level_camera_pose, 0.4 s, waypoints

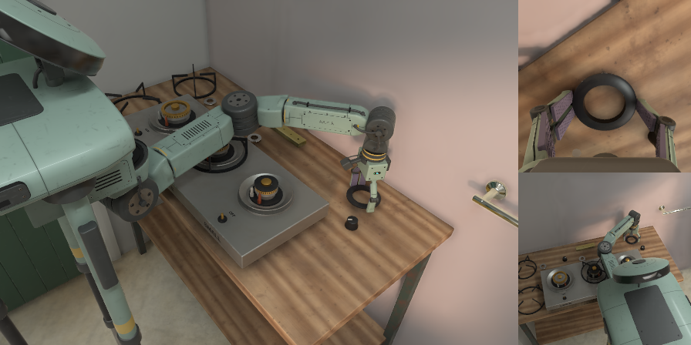R 308 829 869, 0 100 0, 14 0 -99, 96. Base. Camera 840, 1 65 76, 100 -1 0
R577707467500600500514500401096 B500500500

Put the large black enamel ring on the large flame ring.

R546689484500600500514500401085
